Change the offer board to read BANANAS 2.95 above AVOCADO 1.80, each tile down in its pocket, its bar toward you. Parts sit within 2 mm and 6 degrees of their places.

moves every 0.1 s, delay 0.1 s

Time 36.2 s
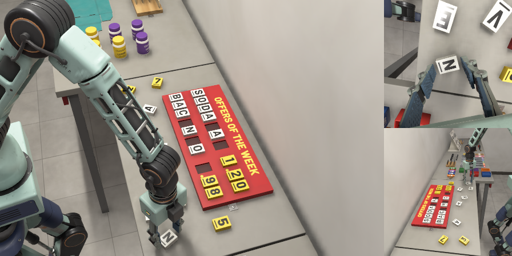C547 R478747386500600500572500569056e431606408

hold
hold
R500500500500500500478
R500500500
hold
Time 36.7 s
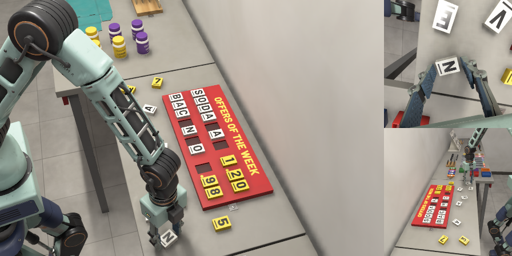C547 R478748386500600500572500570044e431607407

hold
hold
hold
R500499500
R500492500
R500483501
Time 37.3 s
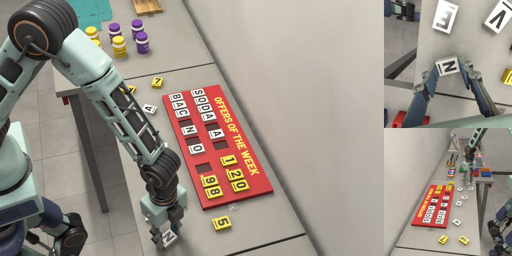C547 R478747386500600500572500570043e431606408

R502472506500501500500
R504467513500502500500
R508474524500504500500
R512486535500505501500
R515495543500506501500
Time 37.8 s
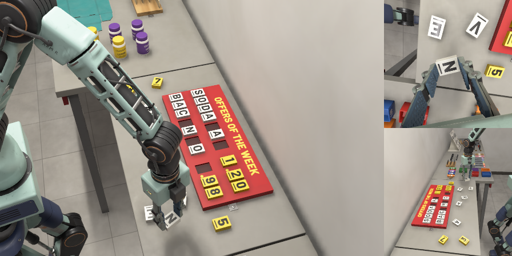C547 R482733396500600500575500566043e423601414

R517498547500507500500
R516499549500507499500
R517499550501507499500
R517500550501507500500
R517500549501507500500
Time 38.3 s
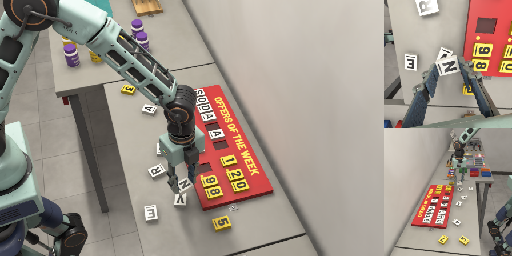C547 R491733422500600499584501555043e425604427

R517500550501506500500
R517500549501506499500
R517500549500507499500
R516500548500507500500
R516500548501507500500
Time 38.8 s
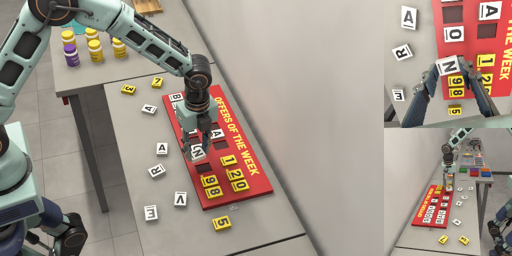C547 R500733449499600499590501544043e429611440

R517500548501507499500
R517501549501507499500
R516503548501506499500
R515507544500506499500
R513510538500505500500
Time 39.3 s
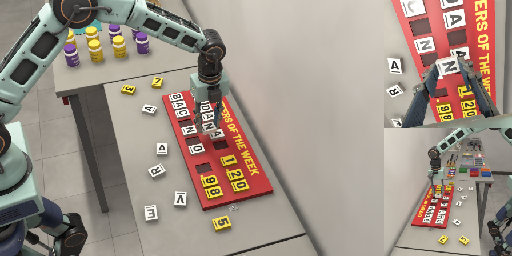C547 R509735477500600499595501531043e434623453

R509515527501504500500
R506518516
R503513508501501499500
hold
hold
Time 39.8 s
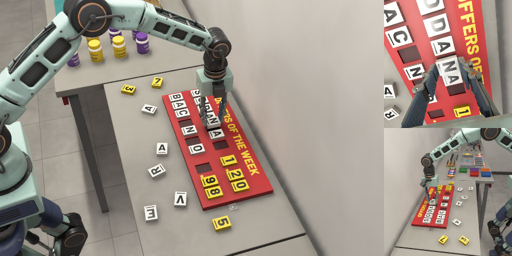C547 R511741483500600500596500528043e437631458

hold
hold
R500504499
R500509499
R500510500
R500507500
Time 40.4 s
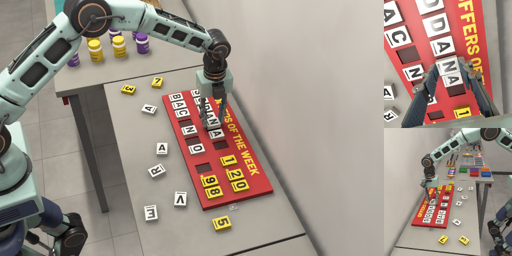C547 R511743483500600500596500528043e438632458

R500505500
R500504500
R500503500
hold
hold
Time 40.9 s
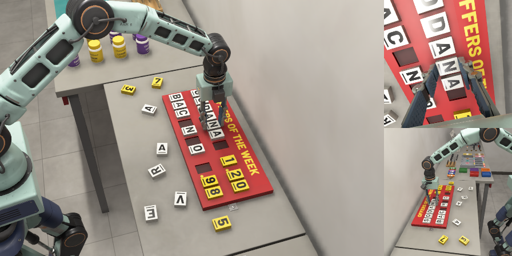C547 R511745483500600500596500528043e438633458

R500501500500499500513
hold
R500500500500500500500
hold
R500496500
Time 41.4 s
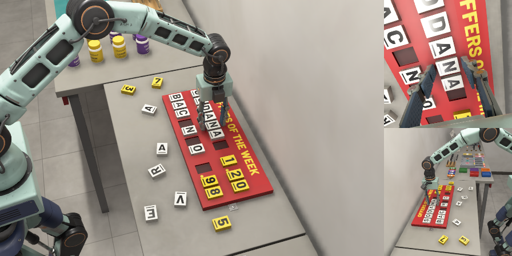C547 R511745483500600500596500528056e438633458

R500490500
R499485504
R497483511
R493486525
R489493541
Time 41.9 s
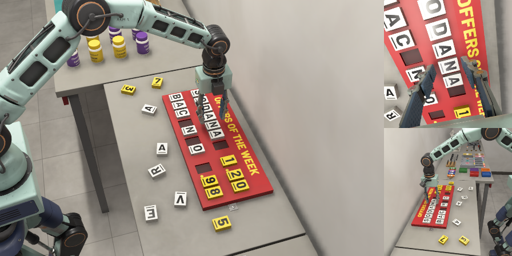C547 R510738488500600500596500528056e436630459

R488502542
R491506531
R495506515
R498502506
hold
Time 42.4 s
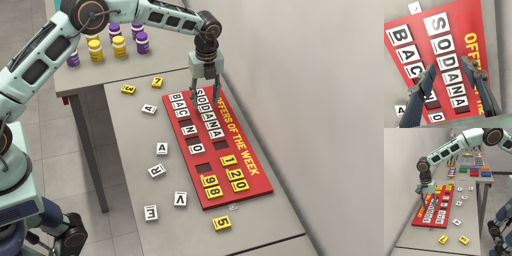C547 R506740502500600499596500528056e434635466

hold
hold
R501506500
R501511500
R500513500
R500511500
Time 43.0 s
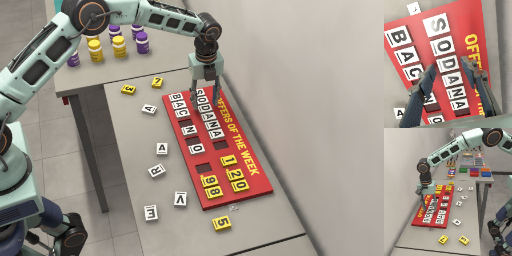C547 R506743502500600500596500528056e435637466

R500506500
R500502500
hold
R500500500500500500478
R500500500
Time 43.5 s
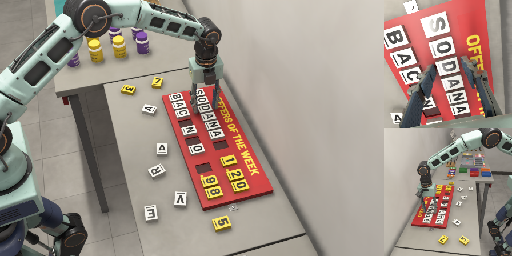C547 R506745502500600500596500528056e435637466

hold
hold
hold
hold
R500497500
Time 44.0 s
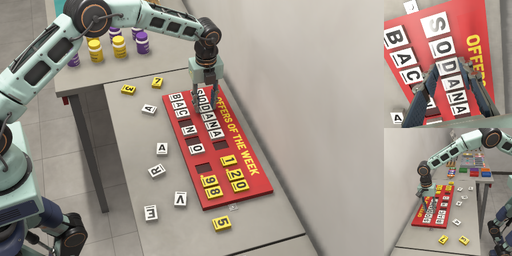C547 R506745502500600500596500528043e435637466

R500491500
R499484497
R497479492
R494481481
R491488469
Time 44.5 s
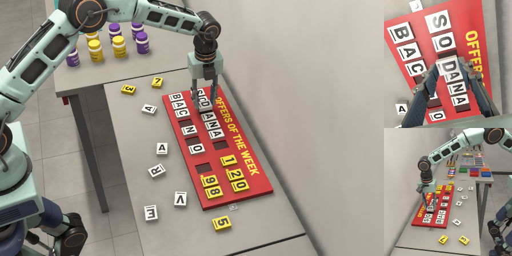C547 R504737498500600500596500528043e432630463

R488494459
R486498453
R486502452
R487505456
R490509466
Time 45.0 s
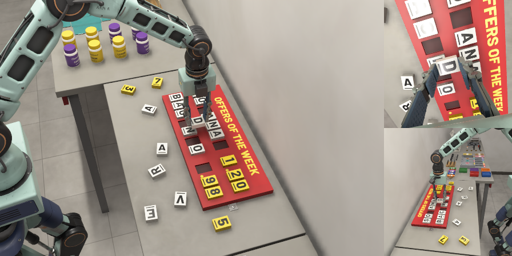C547 R497737474500600501596500528043e428617453

R493512477
R496511488
R499505495500501500500
hold
hold
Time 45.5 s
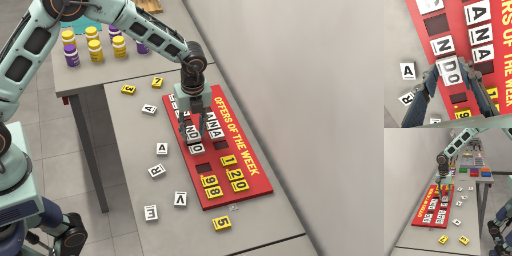C547 R495741468500600500596500528043e428616451

hold
R500505501
R499509500500499500500
R500509500
R500507500
R500506500
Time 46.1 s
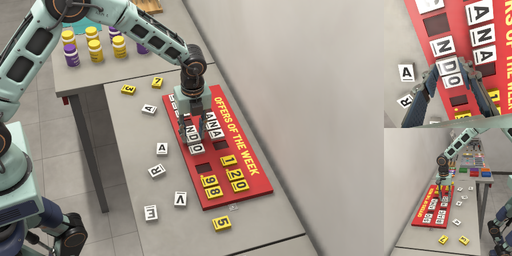C547 R495744468500600500596500528043e430618451

R500505500
hold
hold
R500501500500500500513
hold
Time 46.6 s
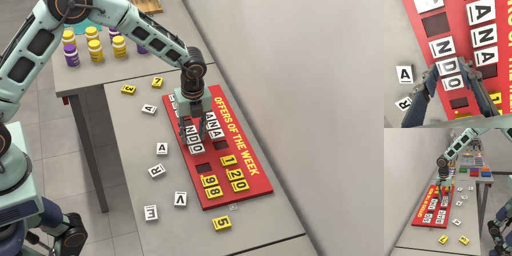C547 R495745468500600500596500528043e430618452

hold
hold
R500496500
R500490500
R499485502
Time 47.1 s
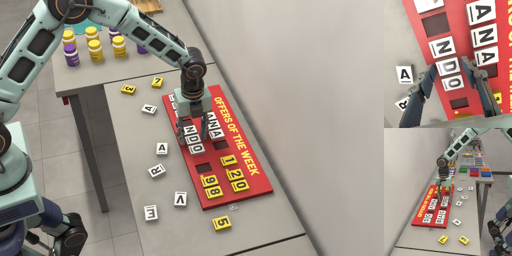C547 R495744468500600500596500528056e429617451

R498484506
R497488512
R495495520
R494501522
R495505516
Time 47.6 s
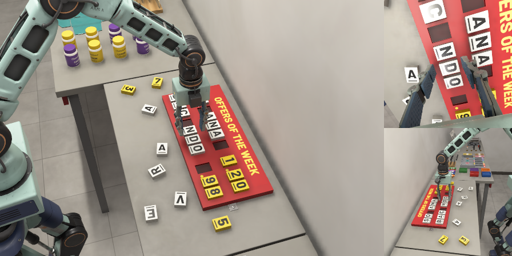C547 R493739475500600500596500528056e426616454

R498504508500501500500
hold
hold
hold
R500506500
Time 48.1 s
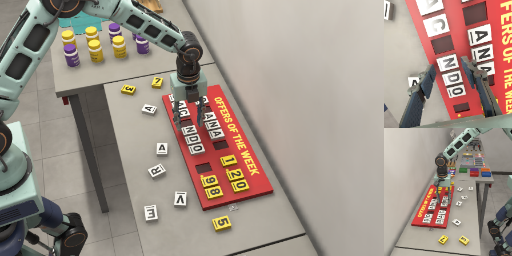C547 R493740477500600500596500527056e426617455

R500511500500499500500
R500513500
R500510500
R500506500
hold
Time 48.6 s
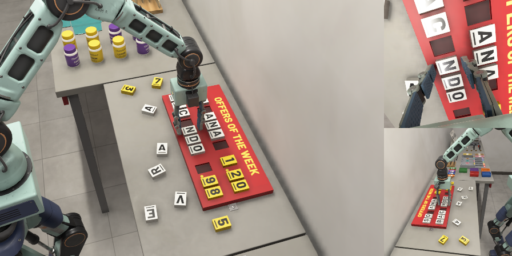C547 R492745477500600500596500528056e428619456

hold
R500500500500500500478
hold
hold
hold
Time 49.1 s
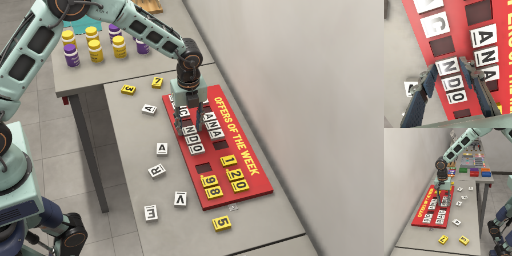C547 R492745477500600500596500528043e428619456

hold
hold
R500499500
R500494500
R500488501
R503482506
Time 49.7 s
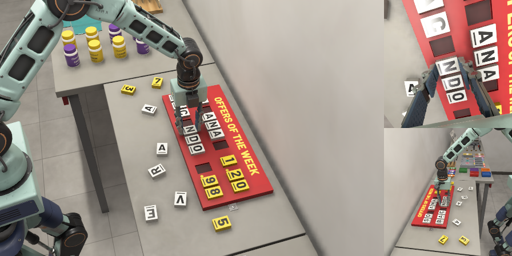C547 R493743477500600500596500528043e427618456

R507480514
R514486526
R520494536
R522501542
R521505541
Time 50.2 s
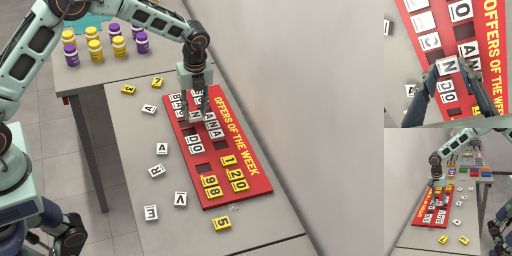C547 R501737492499600499596501528043e430626461

R516509531
R511512519
R505508508
hold
R500499500
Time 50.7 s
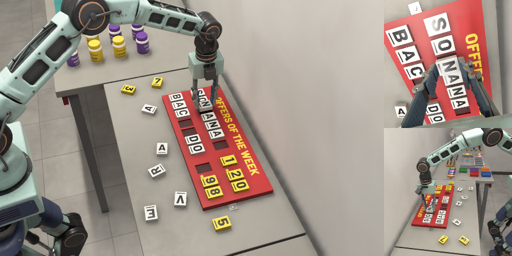C547 R506741502500600500596501528043e434635466

hold
R500501500
R500505500
R500508500
R500508500
